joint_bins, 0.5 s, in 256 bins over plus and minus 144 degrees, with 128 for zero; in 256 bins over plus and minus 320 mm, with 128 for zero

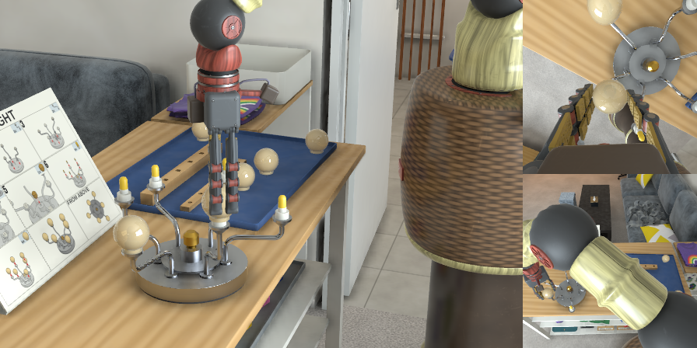R joints -37 28 31 78 0 43 21, 543 383 1063, 0 0 -100, 27 -96 0, 55. Torso joints 411. Base. Camera 436 1673 1602, 3 -93 -36, -100 -3 0

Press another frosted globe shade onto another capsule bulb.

128 128 128 128 128 128 106 87 128 128 128 128
